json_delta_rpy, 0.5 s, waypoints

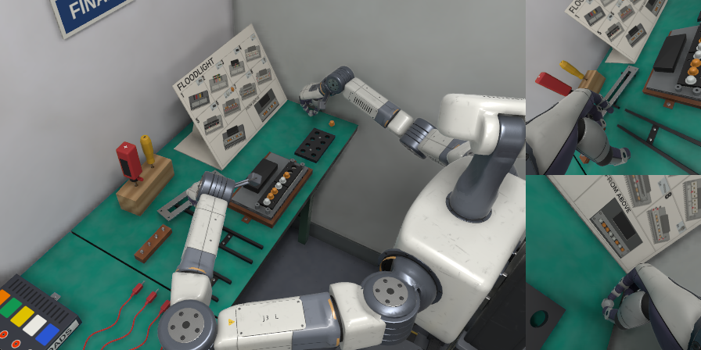R 718 -460 32, 5 -25 -97, 98 20 0, 4, tips 15 32 125, 16 58 126, 6 44 66, -10 41 58, -22 41 53. L 579 167 142, 0 0 -100, -91 42 0, 44, tips 15 -6 124, 15 -87 125, 6 -43 75, -10 -40 66, -21 -39 59. Base. Camera -15 653 1068, 45 -52 -72, -75 -66 0

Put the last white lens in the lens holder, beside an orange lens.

{"right": {"position": {"x": -38.9, "y": 80.3, "z": 33.4}, "rotation": {"roll": -0.4, "pitch": 0.2, "yaw": 7.7}, "grip": 0.00, "thumb": {"thumb_x": 0.0, "thumb_y": 4.0, "thumb_z": -1.0}, "index": {"index_x": 0.0, "index_y": -2.7, "index_z": -1.1}, "middle": {"middle_x": 0.0, "middle_y": -0.2, "middle_z": 3.0}, "ring": {"ring_x": 0.2, "ring_y": 0.3, "ring_z": 3.1}, "little": {"little_x": 0.9, "little_y": -0.9, "little_z": 2.4}}, "left": {"position": {"x": -0.2, "y": 0.1, "z": 0.2}, "thumb": {"thumb_x": 0.0, "thumb_y": -0.5, "thumb_z": -0.5}, "index": {"index_x": 0.0, "index_y": -0.1, "index_z": 0.0}, "middle": {"middle_x": 0.0, "middle_y": 0.3, "middle_z": 0.1}, "ring": {"ring_x": 0.1, "ring_y": -0.1, "ring_z": 0.2}, "little": {"little_x": -0.1, "little_y": 0.0, "little_z": -0.5}}}
